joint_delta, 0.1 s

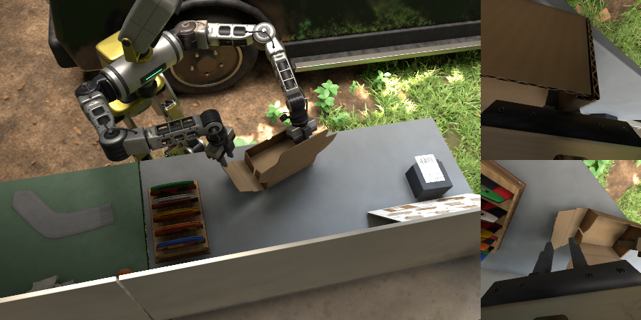R joints 109 19 -94 80 100 -83 46, 523 -32 951, 22 13 -97, -27 96 7, 31. L joints 100 42 -118 71 94 -39 17, 655 281 807, 56 -14 -82, 24 97 0, 9. Torso joints 271. Base. Camera 993 -538 2146, -32 39 -87, 72 70 5

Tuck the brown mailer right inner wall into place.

R495538500531500509583491 L497503499502494511502491 B500500500
